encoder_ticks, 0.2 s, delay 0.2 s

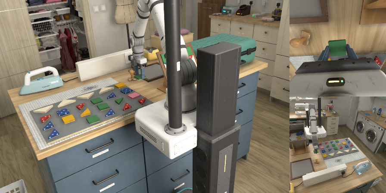R joints 9 33 111 1 37 77, 552 -79 71, 0 1 -100, -100 -4 0, 53. Torso joints 593. Base. Camera -760 692 683, 77 -46 -45, -55 -83 -8
2156,2424,3307,2063,2465,2929,53,593,0,0,2048

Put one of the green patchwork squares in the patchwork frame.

2279,2507,3126,2051,2563,2821,50,593,0,0,2048
